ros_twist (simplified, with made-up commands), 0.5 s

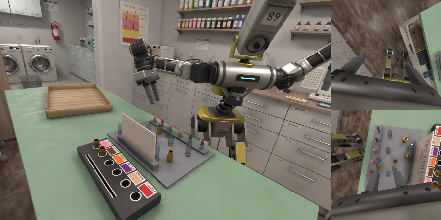R 235 -440 181, 20 36 -91, 88 -47 1, 36. L 337 222 305, 0 0 -100, 0 -100 0, 110. Base. Camera 884 -457 398, -92 9 -37, 6 99 9

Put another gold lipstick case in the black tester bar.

right_twist: {linear: {x: -0.051, y: 0.049, z: -0.160}, angular: {x: 0.00, y: 0.00, z: 0.08}}
right_gripper: {position: 0.036}
left_twist: {linear: {x: 0.000, y: 0.000, z: 0.000}, angular: {x: 0.00, y: 0.00, z: 0.00}}
left_gripper: {position: 0.110}
cmd_vel: {linear: {x: 0.000, y: 0.000}, angular: {z: 0.000}}
